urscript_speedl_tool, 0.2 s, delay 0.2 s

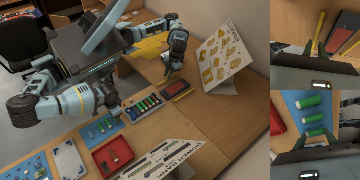R -137 763 457, 0 100 0, -58 0 81, 64. L 176 749 738, -21 97 -13, 57 1 -82, 22. Base. Camera 802, -3 77 64, 100 4 0

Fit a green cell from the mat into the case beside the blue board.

speedl(in_tool([-0.224, -0.050, -0.056, 0.00, 0.01, 0.03]), a=5) # right
rq_move(122) # right
speedl(in_tool([0.000, 0.000, 0.000, 0.00, 0.00, 0.00]), a=5) # left
rq_move(204) # left
set_base([0.000, 0.000, 0.00])
